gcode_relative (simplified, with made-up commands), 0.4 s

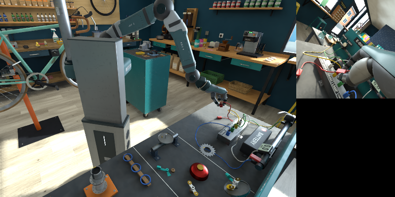R 0 -662 162, -4 -36 -93, -10 -93 36, 2, tips 17 36 124, 15 60 125, 7 45 63. Base. Camera -790 -383 597, 86 15 -49, 19 -98 2

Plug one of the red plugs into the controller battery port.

G91 G1 X-0.5 Y0.3 Z0.1 A0.0 B0.1 C-0.2 S0.0
M100 (base) 101.9 -8.0 -9.2
